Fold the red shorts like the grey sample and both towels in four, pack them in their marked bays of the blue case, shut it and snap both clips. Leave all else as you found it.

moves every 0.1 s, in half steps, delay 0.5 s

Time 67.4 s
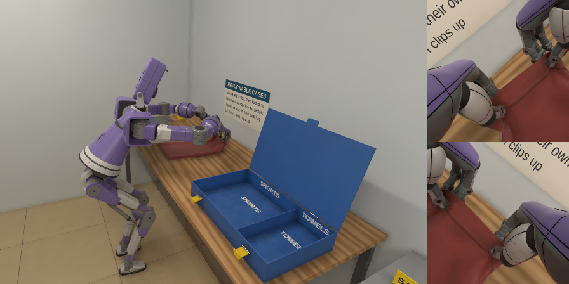C521 R529672701508599513574486566000t517547621i521559626m504556624r487553622e489630606 L516672727516599498403515482000t517456622i521441626m504444624r487448622e415633751

R471466484505500488500 L471468486507500487500i500510496r500501500
R469466485507500485500e498488474 L469470485507500487500
R471472484507500487500 L469472485505502488500
R479484490503500492500 L479482490503500492500
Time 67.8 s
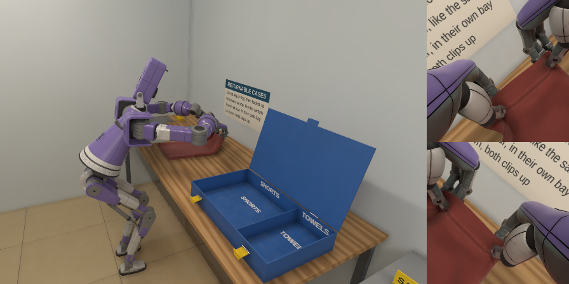C521 R524663698517597517572476565000t517547621i521559626m504556624r487553622e489628599 L511664725526597502405526483000t516456622i521442626m504444625r487448622e410632754

hold
hold
hold
L500498500
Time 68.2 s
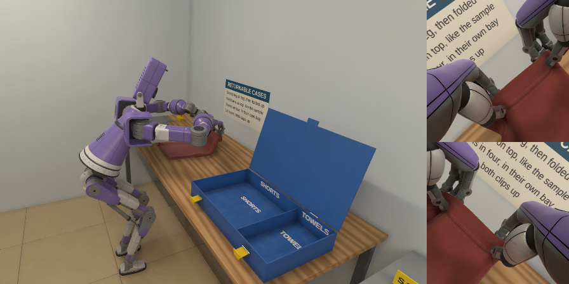C521 R518656695527594522569465563000t517547621i521559626m504556624r487553622e489626594 L505657722535593507408536485000t517456622i522442626m504445624r487449622e405631757

R500498500
hold
hold
hold
